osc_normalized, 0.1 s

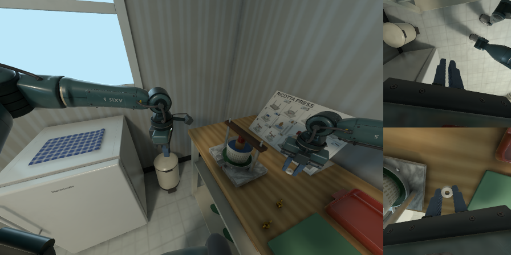R 480 -300 990, 1 1 -100, -53 -85 -1, 23. L 441 163 1044, 1 1 -100, -99 -16 -1, 8. Base. Head 10 34. Camera 117 15 1393, 81 14 -57, 17 -99 0

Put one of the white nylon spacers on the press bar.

[0.007, 0.095, 0.114, 0.001, -0.005, 0.012, 0.98, 0.000, 0.000, 0.000, 0.000, 0.000, 0.000, 0.84, 0.000, 0.000, 0.000, 0.000, 0.000]
